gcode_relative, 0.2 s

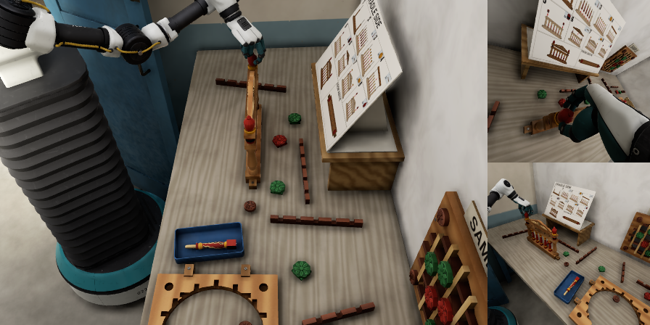R 632 -263 246, 0 0 -100, 32 -95 0, 29, tips 16 24 124, 24 69 125, 6 68 125, -10 43 56, -22 42 51. Base. Camera 42 -1302 1024, 31 61 -73, 86 -51 -6

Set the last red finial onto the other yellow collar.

G91 G1 X0.1 Y0.3 Z-0.8 A0.2 B0.1 C20.8 S28.7
